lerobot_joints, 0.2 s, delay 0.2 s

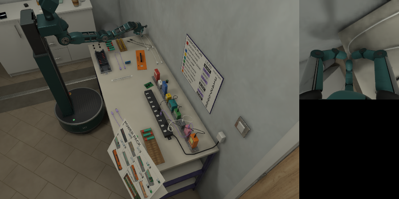R joints -9 68 35 33 -43 145, 808 179 16, 38 24 -89, -75 -48 -45, 15, tips 0 -16 137, 14 8 137, -14 8 136. Torso joints 465. Base. Camera 193 -1667 1298, 23 60 -77, 94 -35 1
{"j1.pos": -8.7, "j2.pos": 68.3, "j3.pos": 34.6, "j4.pos": 32.8, "j5.pos": -42.8, "j6.pos": 144.9, "grip.pos": 10, "thumb_x.pos": 0.0, "thumb_y.pos": -16.0, "thumb_z.pos": 136.7, "index_x.pos": 13.7, "index_y.pos": 7.9, "index_z.pos": 136.6, "middle_x.pos": -13.9, "middle_y.pos": 8.0, "middle_z.pos": 136.5, "t1.pos": 464.9, "forward.pos": 0.0, "left.pos": 0.0, "turn_left.pos": 0.0}

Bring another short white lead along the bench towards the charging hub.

{"j1.pos": -8.9, "j2.pos": 69.3, "j3.pos": 27.9, "j4.pos": 36.5, "j5.pos": -38.0, "j6.pos": 140.1, "grip.pos": 10, "thumb_x.pos": 0.0, "thumb_y.pos": -16.1, "thumb_z.pos": 136.7, "index_x.pos": 13.8, "index_y.pos": 8.2, "index_z.pos": 136.9, "middle_x.pos": -14.6, "middle_y.pos": 7.7, "middle_z.pos": 136.9, "t1.pos": 464.9, "forward.pos": 0.0, "left.pos": 0.0, "turn_left.pos": 0.0}
